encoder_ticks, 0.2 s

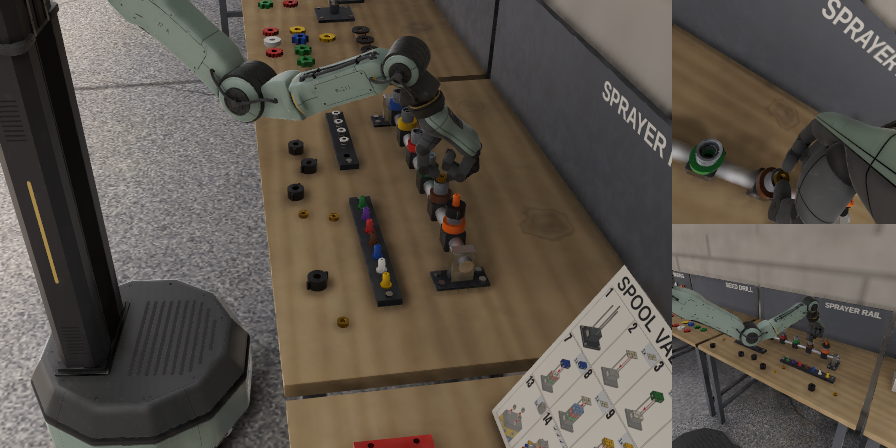R joints 27 47 70 10 -92 -20, 734 -284 916, -17 1 -98, 98 -9 -17, 6, tips 22 38 129, 24 71 131, 8 54 76, -14 52 68. Torso joints 580. Base. Camera 501 -1509 1685, 2 82 -58, 100 -3 -1
2359,2579,2846,2160,1007,1823,6,22,38,129,24,71,131,8,54,76,-14,52,68,580,0,0,2048

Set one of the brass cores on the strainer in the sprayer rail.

2359,2581,2847,2160,1004,1823,0,22,43,127,25,66,129,8,53,77,-14,52,68,580,0,0,2048
